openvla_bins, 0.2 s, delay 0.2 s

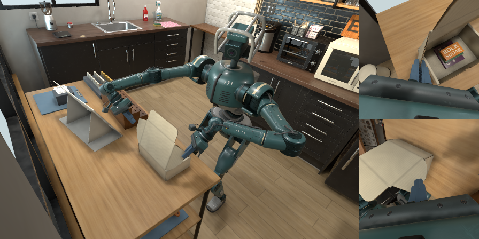R -249 8 1115, 54 78 31, -77 31 56, 0. L 23 166 975, -67 69 26, -7 -41 91, 3. Base. Camera 875, 7 -80 -60

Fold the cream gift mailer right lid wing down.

128 128 128 128 128 128 0 128 129 128 128 128 128 0 128 128 128
